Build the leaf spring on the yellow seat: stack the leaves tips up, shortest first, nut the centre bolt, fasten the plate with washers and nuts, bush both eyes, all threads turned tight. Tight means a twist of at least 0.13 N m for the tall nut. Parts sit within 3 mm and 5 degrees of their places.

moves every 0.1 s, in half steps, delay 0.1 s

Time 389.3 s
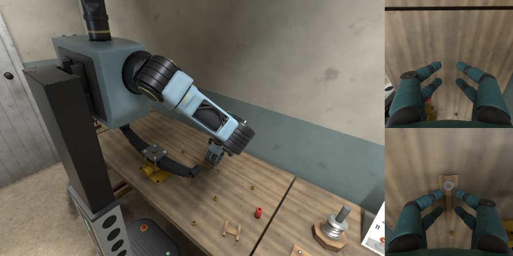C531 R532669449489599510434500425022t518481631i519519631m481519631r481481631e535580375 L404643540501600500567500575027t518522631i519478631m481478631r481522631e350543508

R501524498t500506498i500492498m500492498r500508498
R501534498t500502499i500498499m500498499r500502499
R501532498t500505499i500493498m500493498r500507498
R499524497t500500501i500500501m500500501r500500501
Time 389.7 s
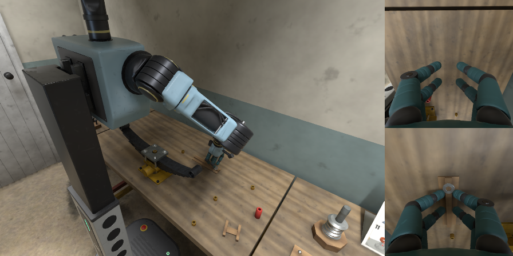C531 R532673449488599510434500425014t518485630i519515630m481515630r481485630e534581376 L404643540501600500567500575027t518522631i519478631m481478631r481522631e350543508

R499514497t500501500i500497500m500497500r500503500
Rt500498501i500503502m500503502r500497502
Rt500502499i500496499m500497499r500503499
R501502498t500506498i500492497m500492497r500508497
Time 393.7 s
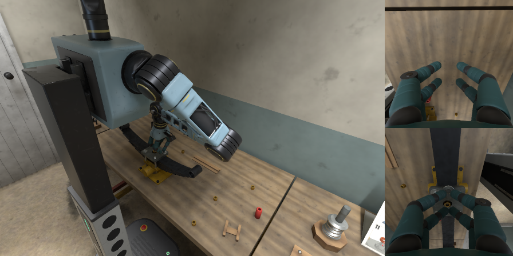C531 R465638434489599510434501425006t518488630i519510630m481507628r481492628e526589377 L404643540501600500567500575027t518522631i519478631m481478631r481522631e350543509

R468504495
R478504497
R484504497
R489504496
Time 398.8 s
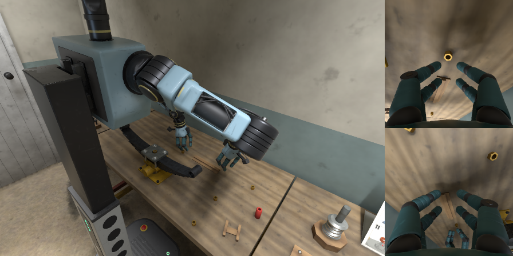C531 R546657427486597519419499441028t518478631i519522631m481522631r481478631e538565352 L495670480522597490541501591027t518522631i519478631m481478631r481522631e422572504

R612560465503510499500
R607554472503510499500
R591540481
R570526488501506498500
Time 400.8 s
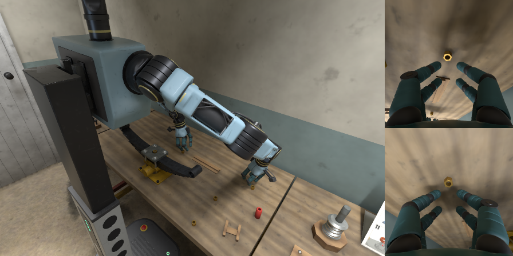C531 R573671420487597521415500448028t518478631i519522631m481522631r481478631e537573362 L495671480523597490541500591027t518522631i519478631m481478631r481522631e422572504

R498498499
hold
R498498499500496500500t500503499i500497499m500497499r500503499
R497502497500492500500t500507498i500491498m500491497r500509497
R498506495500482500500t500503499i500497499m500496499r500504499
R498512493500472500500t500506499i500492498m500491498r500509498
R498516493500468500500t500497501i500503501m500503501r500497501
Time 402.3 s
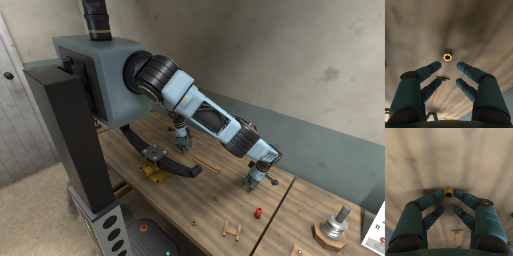C531 R574678418482597518429500429016t518484631i519516631m481516631r481484631e536578370 L494670480523597490541500591027t518522631i519478631m481478631r481522631e422572504

Rt500514493i500477489m500479490r500521490
Rt500522487i500465478m500468480r500531480
R497498501t500518491i500470483m500477487r500523487
Rt500511495i500479490m500490495r500510495
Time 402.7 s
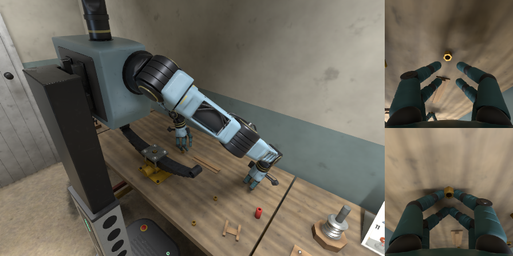C531 R574678418482597517429500429011t518487630i519514631m481505627r481495627e536578370 L494671480523597490541500591027t518522631i519478631m481478631r481522631e422573504

Rt500509496i500481491m500492496r500508496
hold
Rt500511496
hold
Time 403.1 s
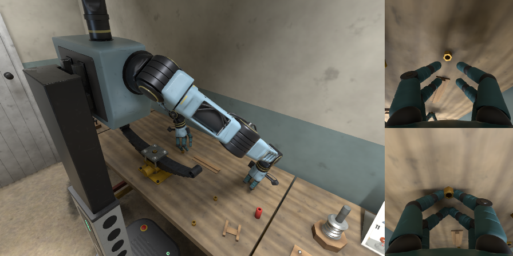C531 R574678418482597517429500429012t518486630i519514631m481506627r481494627e536578370 L494671480523597490541500591027t518522631i519478631m481478631r481522631e422572504

R496498499500502500500
hold
hold
R493490502501498498500
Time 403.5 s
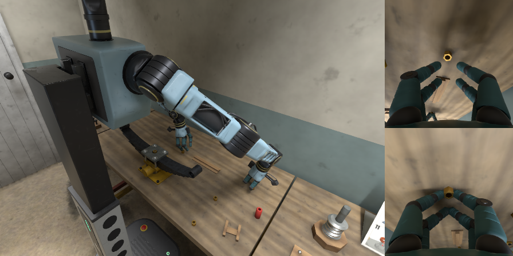C531 R574678418482597517429500430012t518486630i519514631m481506627r481494627e536578370 L494670480523597490541500591027t518522631i519478631m481478631r481522631e422572504

R486474504501492498500
R468458508500488500500
R440444515500482500500
R410438522500480500500t501512495i500479489m500489494r500511494
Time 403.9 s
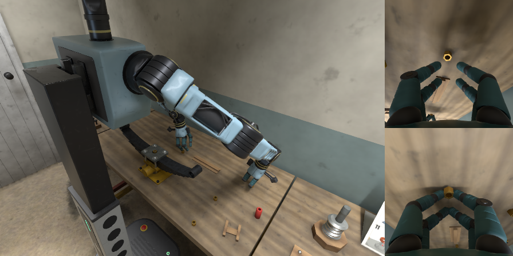C531 R571674419482597517432500427012t518486630i519514631m481506627r481494627e536576367 L495671480523597490541500591027t518522631i519478631m481478631r481522631e422572504

R387438527502480501500t501515494i500475487m500486492r500515492
R372440528501480503500t500518492i500472484m500482489r500518489 L496498501
R365444529501480503500t500520490i500469481m500479486r500521486
R365446529499482502500t500522488i500465477m500476483r500524483e505474479
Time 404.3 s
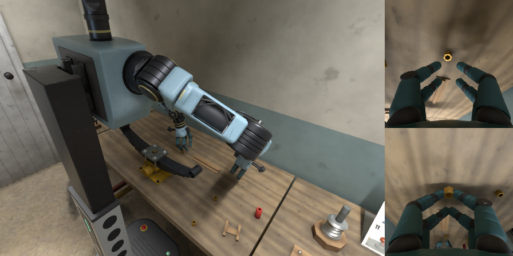C531 R554665423481597515440501420011t519486630i519513630m481505627r481495627e538570357 L494670480523597490541500591027t518522631i519478631m481478631r481522631e422572505

R363448529499482502500t500525487i500463474m500473481r500527481
R362448526499484502500t500524487
R361450522499482502500i500462474
R362450520501482503500
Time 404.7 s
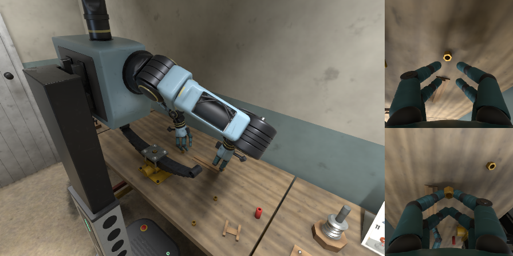C531 R536657427480597513447501415010t519487630i519513630m481505627r481495627e539566354 L494670480523597490541500591027t518522631i519478631m481478631r481522631e422572505

R361452517499482502500
R361452517499484502500
R359454515499484502500
R361456511499482502500
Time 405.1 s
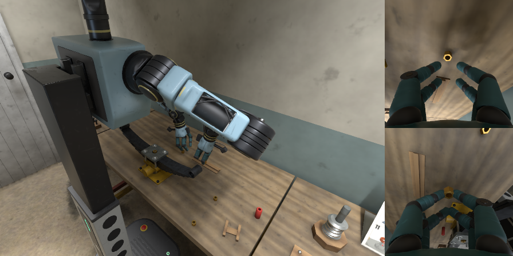C531 R514650430479597511455501411010t519487629i519513630m481505627r481495627e538567354 L494670480523597490541500591027t518522631i519478631m481478631r481522631e422572504

R360458507501482503500t500519491i500468480m500479487r500521487
R361460505501482503500t500514495i500475487m500486493r500513493
R362464501500482500500t500510497i500481491m500492496r500508496
R367470500500484500500e481552561
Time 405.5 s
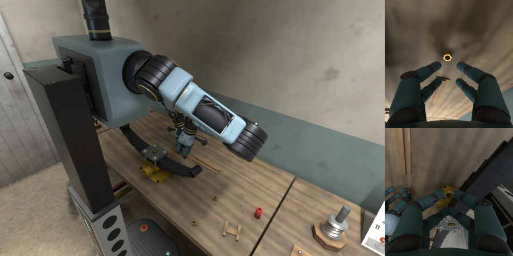C531 R490642431477597509465500406011t519486630i519513631m481505627r481495627e537573359 L494670480523597490541500591027t518522631i519478631m481478631r481522631e422572504

R375476499500484500500t500511496
R388484499499488502500
R403488498499488502500
R418492499
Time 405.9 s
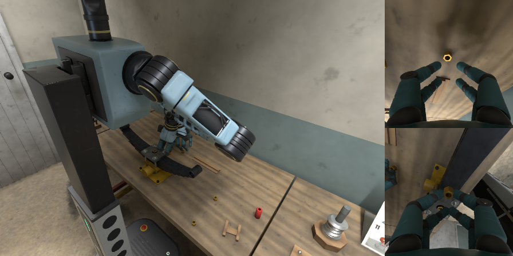C531 R472639431477597507472500404012t519486630i519513631m481506628r481494627e533581368 L494670480523597490540500591027t518522631i519478631m481478631r481522631e422573505

R433496498500492500500
R446498498
R460500499500496500500
R470498500
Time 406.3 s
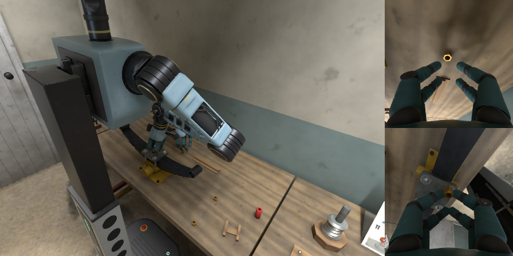C531 R461638431476597506477500403012t519486630i519513631m481506628r481494627e528587375 L494670480523597490541500591027t518522631i519478631m481478631r481522631e422573505

R479498499
R484500499500498500500
R484500499
hold
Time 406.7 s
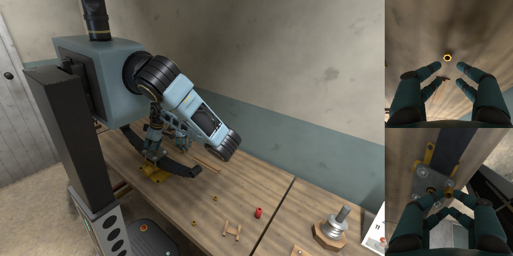C531 R457638431476597505478500403012t519486630i519513631m481506628r481494627e526589377 L494670480523597490541500591027t518522631i519478631m481478631r481522631e422573505

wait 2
R496500499
hold
Ri501481491
Ri501481491
R498498499i501481491
Ri501481491
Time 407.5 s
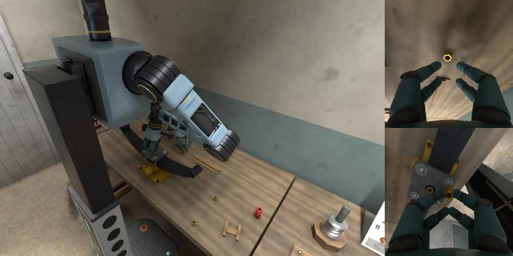C531 R455638431476597505478500402012t519486630i519513631m481506628r481494627e525590378 L494670480523597490541500591027t518522631i519478631m481478631r481522631e422573505

Ri501481491
Ri501481491
Ri501481491
Ri502482491
Ri502482491
Ri502482491
Ri502482491
Ri502482492
Ri502482492
R499500497i502482492
R499502497i502482491
Ri502482491
Ri502482491
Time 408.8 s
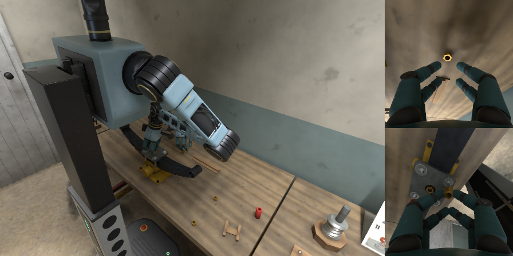C531 R455638431476597505478500402012t519486631i519513630m481506628r481494627e525590378 L494670480523597490541500591027t518522631i519478631m481478631r481522631e422573505

Ri502482492
Ri502482492
Ri502482492
Ri502482491
R498510499i502482491
R497522501i502482491
R497526501i502482492
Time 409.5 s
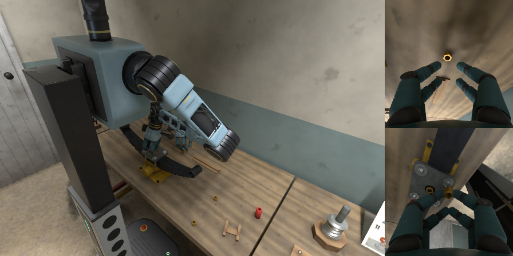C531 R455639431476597505478500402012t519486631i519513630m481506628r481494627e525590378 L494670480523597490541500591027t518522631i519478631m481478631r481522631e422573505

R498524499i502482492
R498518499i502482492
R499514497i502482491
R500510500502512501500i502482491
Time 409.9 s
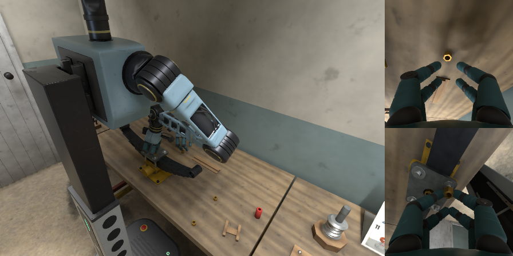C531 R455643431476597505478500402012t519486631i519513630m481506628r481494627e525590377 L494670480523597490541500591027t518522631i519478631m481478631r481522631e422573505

R499504502502526501500i502482491
R501502504502538501500i503482492
R501500504500542500500i503482492
R501500504500544500500i503482492
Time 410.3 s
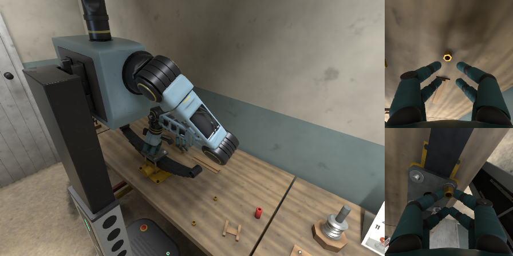C531 R455644432476597508468500405012t519486630i519513630m481506628r481494627e524591375 L494670480523597490541500591027t518522631i519478631m481478631r481522631e422573505

R501500504500544500500i503482491
R501500504500546500500i503482491
R501500504500544500500t500513494i503479490m500489494r500511494
R501500503500532500500t500511496i503482492m500491496r500509496
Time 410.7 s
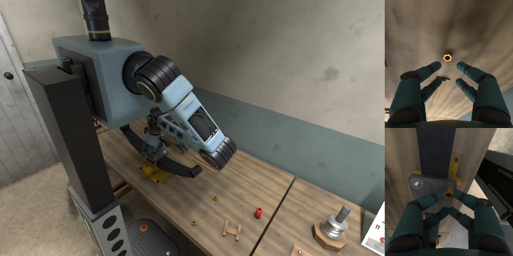C531 R456644433478597513449500414012t519486630i519513630m481506628r481494627e522593372 L494670480523597490541500591027t518522631i519478631m481478631r481522631e422573505

R500500500500518500500i503482492
Ri503482492
R498500499t500511495i503481491
Ri503482491m500491495
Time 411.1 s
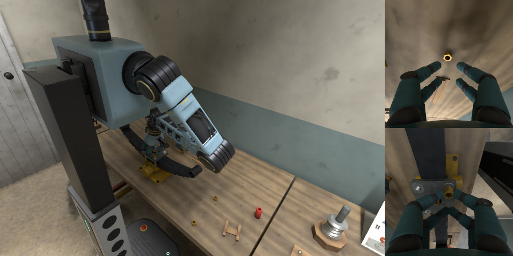C531 R456644433481597516435500424012t519486630i519513630m481506628r481494628e520594370 L494670480523597490541500591027t518522631i519478631m481478631r481522631e422573505

Ri503482491
Rt500506498i502489496m500495498r500505498
R499498502t500501500i500499500m500499500r500501500
R501498503t500498500i500502500m500502500r500498500
R503496503t500497500i500503500m500503500r500497500
R504496506t500497500
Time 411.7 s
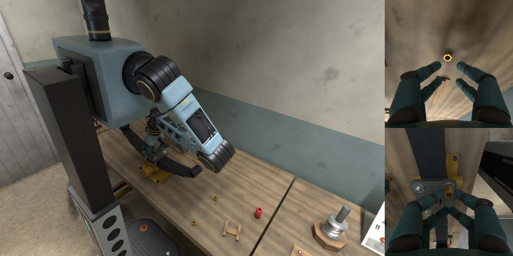C531 R456644433481597516435500424014t519485630i519516631m481507628r481493628e520594370 L494670480523597490541500591027t518522631i519478631m481478631r481522631e422573505

R506496508t500499500m500502500
R504498512r500499500
R499498516i500498499
R495498526i500496498
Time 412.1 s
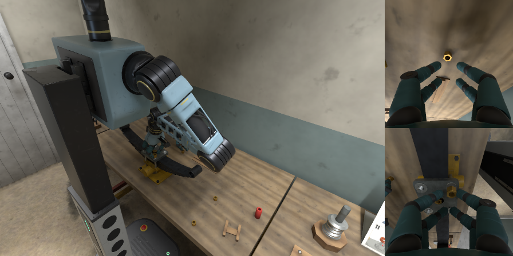C531 R457644434481597516435500424021t519483630i519520631m481509628r481491628e521593371 L494670480523597490541500591027t518522631i519478631m481478631r481522631e422573505

R496500535i500494498
R485500520i500492498
R459500477i500490497
R450500449i500490497
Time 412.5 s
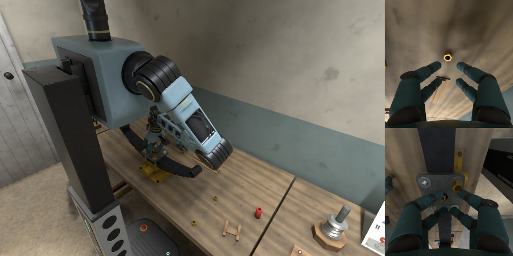C531 R457643438481597516435500424025t519483630i519524632m481510628r481491628e519595374 L494670480523597490541500591027t518522631i519478631m481478631r481522631e422573505

R471498450i500496499m500503500r500497500
R500498470t500499501i500502501m500506502r500494502
R521500488m500507502r500493502
R527502490m500505502
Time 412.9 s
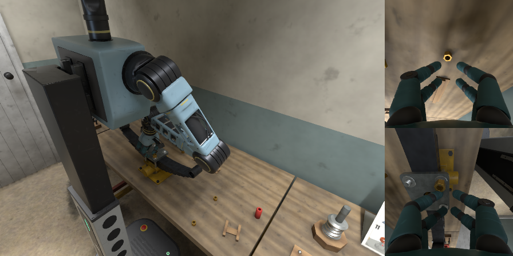C531 R451643433481597517435500424016t518482631i519514629m481511628r481490628e518596371 L494670480523597490541500591027t518522631i519478631m481478631r481522631e422573505

R526502481i500502501
R519502469t501502499
R510500459t501504498
R515500476t501506498e519482483
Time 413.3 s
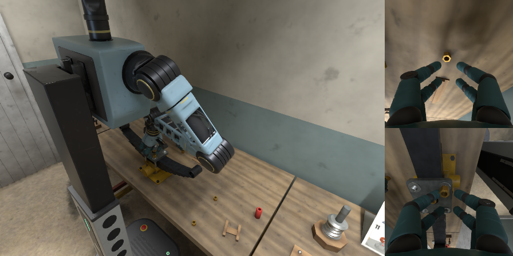C531 R455643431481597517435500424025t518477632i519518631m481516630r481484630e520593368 L494671481523597489540500591027t518522631i519478631m481478631r481522631e422573505

R538500519t501509497e525480509
R544500549t501508498
R526500547t500503499
R495500526t500499501m500501501r500499501
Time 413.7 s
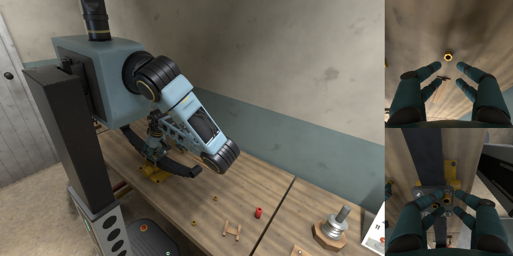C531 R460644431481597517435500424018t519484630i519518631m481516630r481484630e523591367 L494670480523597490541500591027t518522631i519478631m481478631r481522631e422572505

R475498510t499497501m500502501
R467498510
R470498519m500501500r500499500 L496498501
R477500530i500496499
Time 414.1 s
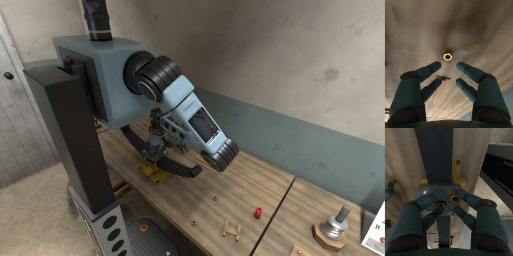C531 R460644434481597516435499424023t519482631i519522632m481518631r481483631e522592371 L495670480523597490541500591027t518522631i519478631m481478631r481522631e422572504

R489500538i500494499
R485500520i500492498
R460500475i500491498
R451500447i500492498
